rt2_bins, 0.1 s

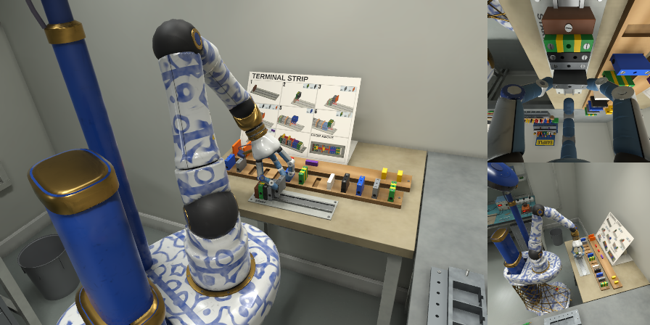R 396 104 80, 16 -44 -89, 97 -12 23, 43, tips 0 -34 147, 29 21 147, -16 9 142. Base. Camera -259 -495 675, 56 65 -51, 72 -68 -9

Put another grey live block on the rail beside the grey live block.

0 127 130 125 130 129 132 206 128 128 128 128 128 128 128 128 128 128 128 128
